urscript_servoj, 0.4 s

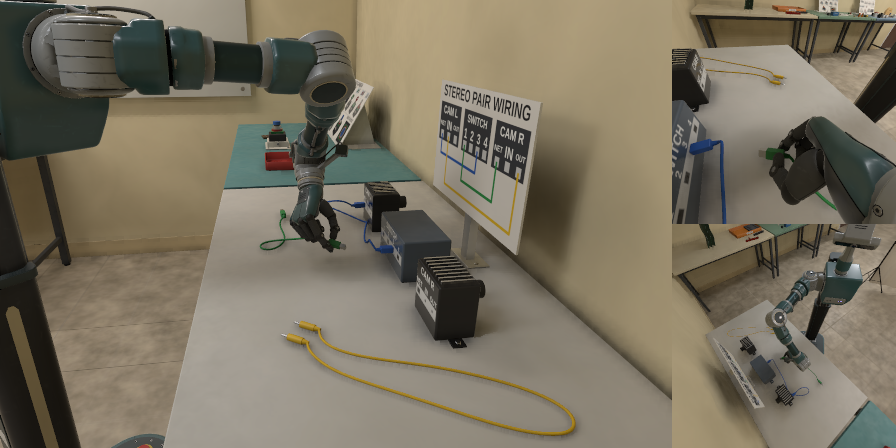R joints 88 30 -129 84 -82 92 53, 455 -261 38, 15 -48 -86, -98 -17 -8, 0, tips 28 40 105, 21 59 126, 5 40 64, -10 38 59, -21 38 54. Torso joints 737. Base. Camera -256 -862 463, 72 59 -37, 64 -77 0
servoj([1.5330, 0.5207, -2.2490, 1.4643, -1.4355, 1.6129, 0.9313])
rq_move(255)
set_thumb([0.028, 0.040, 0.105])
set_index([0.021, 0.059, 0.126])
set_middle([0.005, 0.040, 0.064])
set_ring([-0.010, 0.038, 0.059])
set_little([-0.021, 0.038, 0.054])
set_torso([0.737])
set_base([0.000, 0.000, 0.0000])

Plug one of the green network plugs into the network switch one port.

servoj([1.5428, 0.6597, -2.1885, 1.7384, -1.7612, 1.5145, 1.0897])
set_thumb([0.028, 0.043, 0.104])
set_index([0.021, 0.056, 0.125])
set_ring([-0.010, 0.037, 0.059])
set_little([-0.020, 0.037, 0.055])
set_base([0.000, 0.000, -0.0001])
